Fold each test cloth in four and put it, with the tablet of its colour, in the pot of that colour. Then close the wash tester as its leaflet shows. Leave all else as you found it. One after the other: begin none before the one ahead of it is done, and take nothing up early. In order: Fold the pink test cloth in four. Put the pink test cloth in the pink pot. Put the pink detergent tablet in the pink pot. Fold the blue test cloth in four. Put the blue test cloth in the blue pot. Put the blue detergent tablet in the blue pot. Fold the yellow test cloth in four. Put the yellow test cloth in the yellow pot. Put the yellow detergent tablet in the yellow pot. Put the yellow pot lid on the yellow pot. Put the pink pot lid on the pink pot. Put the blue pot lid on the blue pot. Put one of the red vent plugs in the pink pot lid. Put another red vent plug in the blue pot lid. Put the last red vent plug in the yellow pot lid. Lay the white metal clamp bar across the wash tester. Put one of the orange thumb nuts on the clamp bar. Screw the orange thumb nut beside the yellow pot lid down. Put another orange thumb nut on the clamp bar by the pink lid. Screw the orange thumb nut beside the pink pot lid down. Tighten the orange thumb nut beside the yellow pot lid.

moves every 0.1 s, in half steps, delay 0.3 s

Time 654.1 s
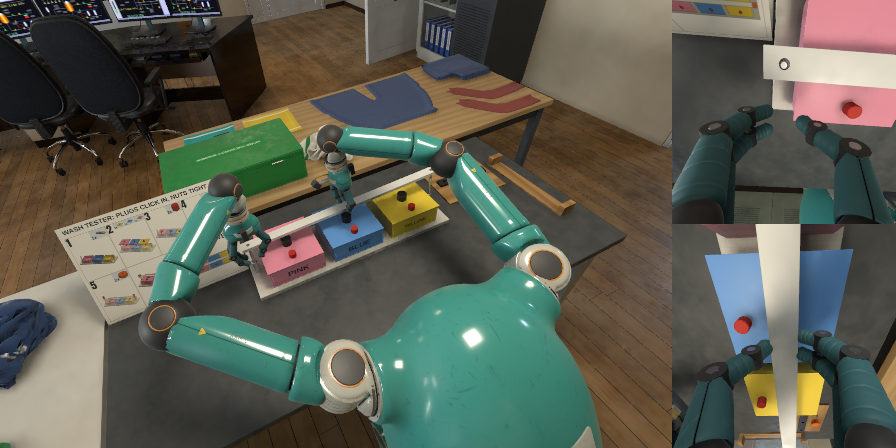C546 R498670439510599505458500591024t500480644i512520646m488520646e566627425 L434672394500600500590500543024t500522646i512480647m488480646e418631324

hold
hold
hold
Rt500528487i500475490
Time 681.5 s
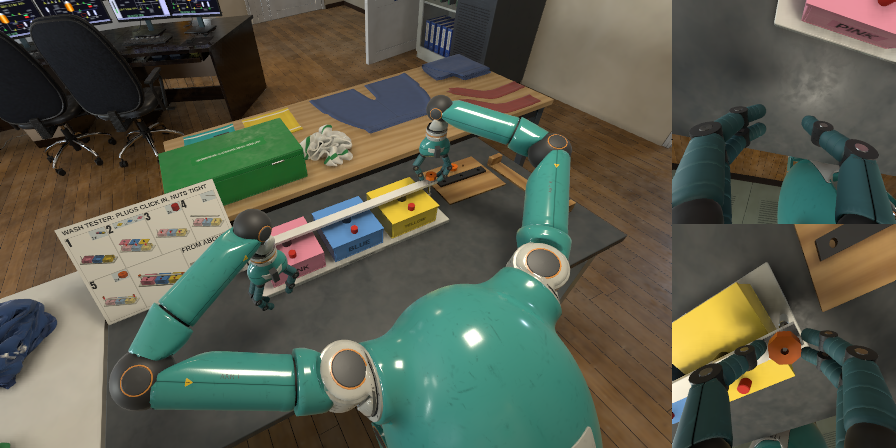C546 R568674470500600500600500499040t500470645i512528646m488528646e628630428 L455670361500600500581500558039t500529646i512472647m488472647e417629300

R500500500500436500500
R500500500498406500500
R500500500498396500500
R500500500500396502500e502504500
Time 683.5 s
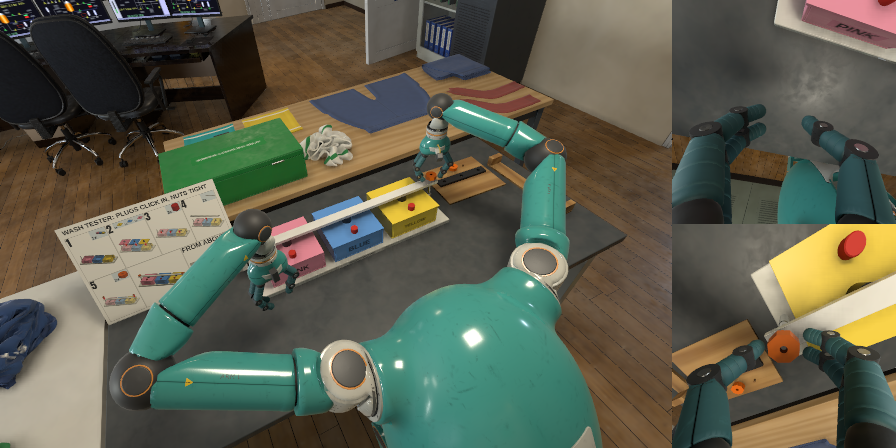C546 R568673470500600500402500479042t500470645i512529646m488529646e628635429 L455670361500600500581500558039t500529646i512472647m488472647e417630300

R500498500500396500500e500500500
R500498500498396500500
R500498500498396500500
R500500500500396500500
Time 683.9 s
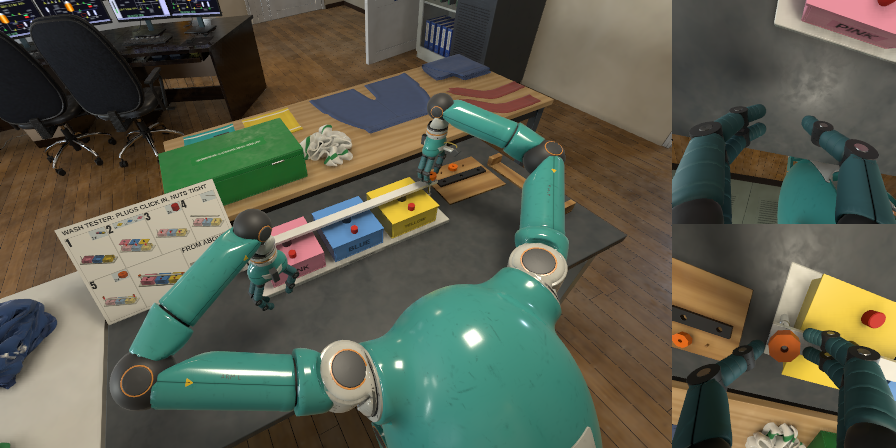C546 R569672470500600500446500416042t500470645i512529646m488529646e628636430 L455670362500600500581500558039t500529646i512472647m488472647e417630300

R500498500500396502500e500498500
R500500500500396502500
R500498500500396500500
R500500500500420500500
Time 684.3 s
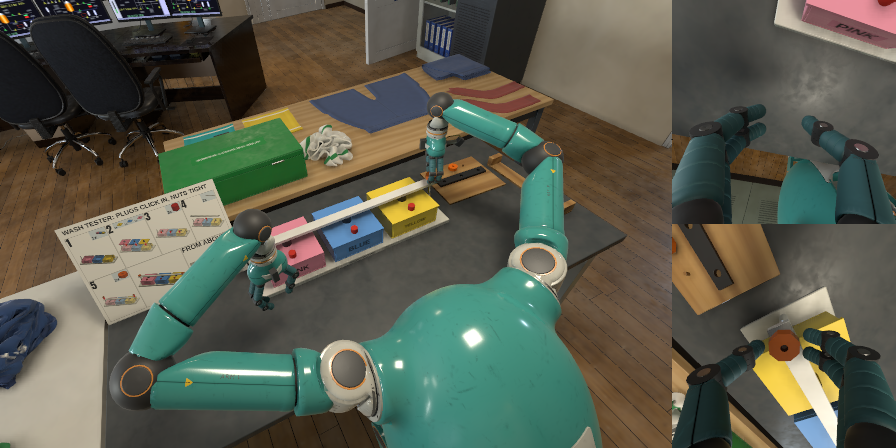C546 R569672470500600500521500402042t500470645i512529646m488529646e628637430 L455670362500600500581500558039t500529646i512472647m488472647e417630300

R500500500500462500500
R500500500500490500500
hold
Rt500504500i500495500m500496500
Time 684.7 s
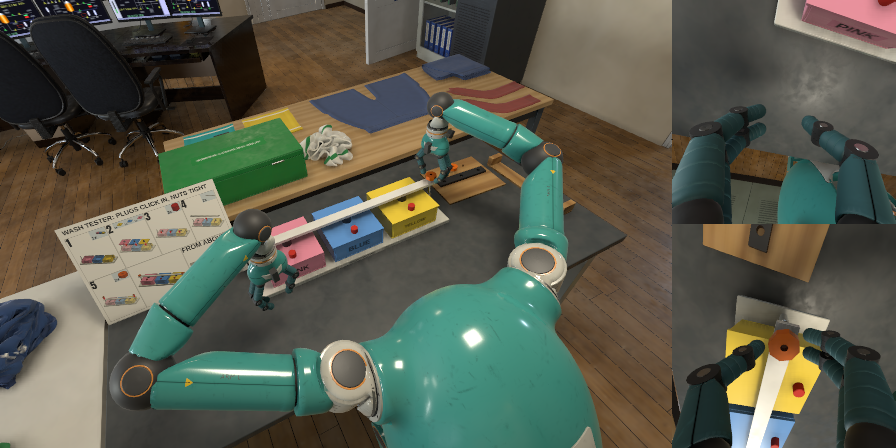C546 R569672470500600500570500428042t500470645i512529646m488529646e628638430 L455670361500600500581500558039t500529646i512472647m488472647e417630300

hold
Rt500504500i500495500m500495500
Rt500504500i500495500m500496500
Rt500504500i500495500m500496500
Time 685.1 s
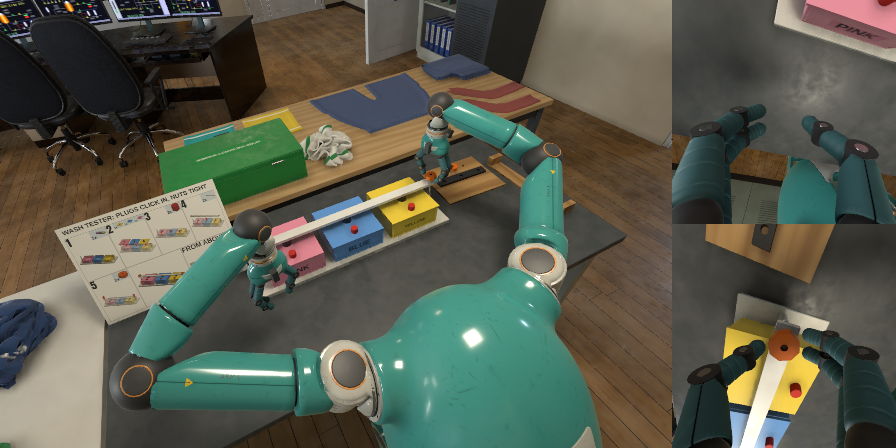C546 R569672470500600500570500429037t500473645i512526646m488526646e627638430 L455670361500600500581500558039t500529646i512472647m488472647e417630300

Rt500504500i500495500m500496500
Rt500499500i500501500m500496500
Rt500503499i500497499m500498499
Rt500512496i500490497m500492497
Rt500516495i500487496m500490497
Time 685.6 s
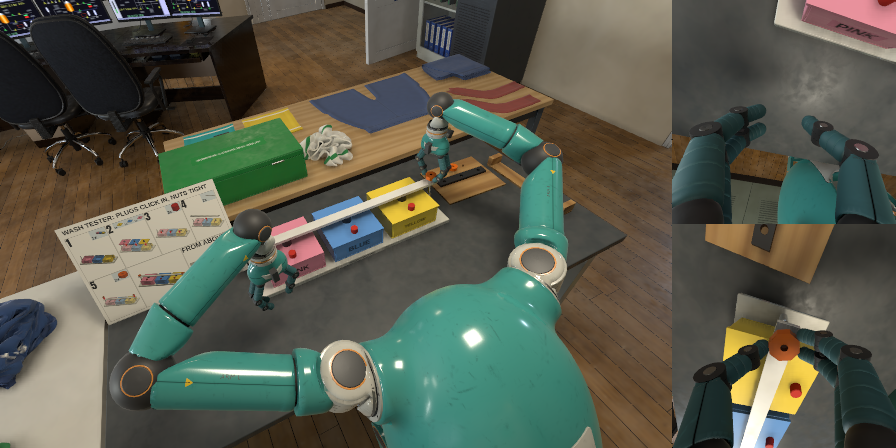C546 R569672470500600500570500428029t500476645i512522647m488522646e627638430 L455670361500600500581500558039t500529646i512472647m488472647e417630300

R500500500500524500500m500490497
R500500500500564500500m500489497
R500500500500594500500e500490498
R500500500500602500500
R500500500500604500500m500490497
R500500500500604498500
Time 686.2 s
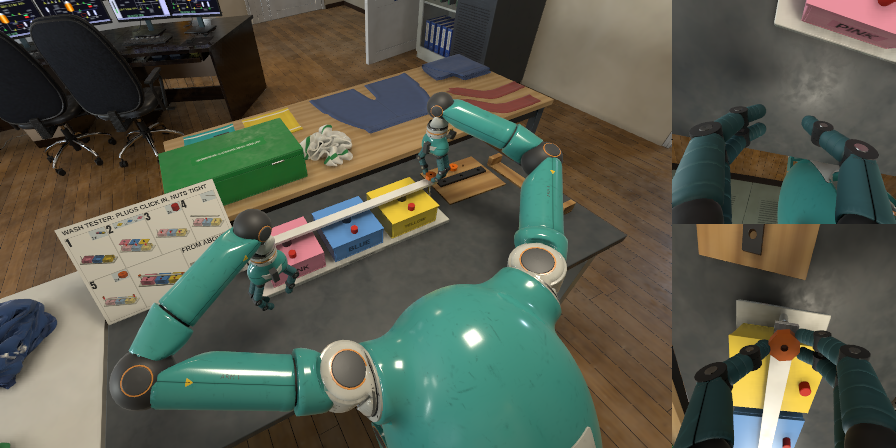C546 R569672470500600500544500410026t500478645i512520646m488521646e628637430 L455670361500600500581500558039t500529646i512472647m488472647e417630300

R500500500500604498500e500494498
R500500500500604500500
R500500500502606500500
R500500500500606498500e500494498
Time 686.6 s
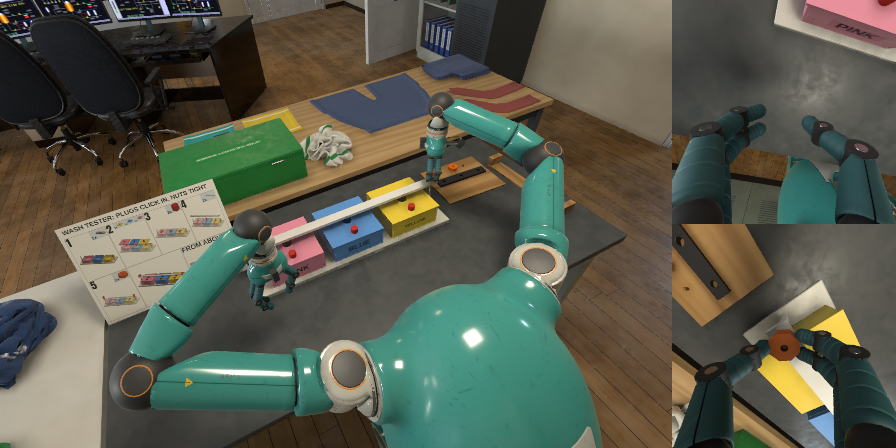C546 R569672470500600500468500405026t500477645i512520646m488521646e628636430 L455670361500600500581500558039t500529646i512472647m488472647e417630300

R500500500500604500500
R500500500500604500500
R500500500500604500500e500492498
R500500502500604498500
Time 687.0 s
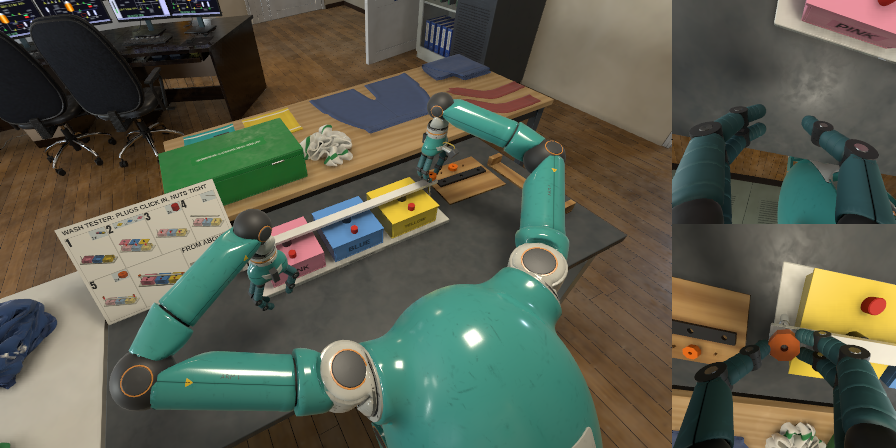C546 R569672470500600500410500456026t500477645i512520646m488521646e628635429 L455670361500600500581500558039t500529646i512472647m488472647e417630300

R500500502500604498500
R500500500500604500500t500515495i500488496m500489497
R500500500502604500500t500518493i500486495m500488496e504494496
R500500502500604498500t500519493m500487496
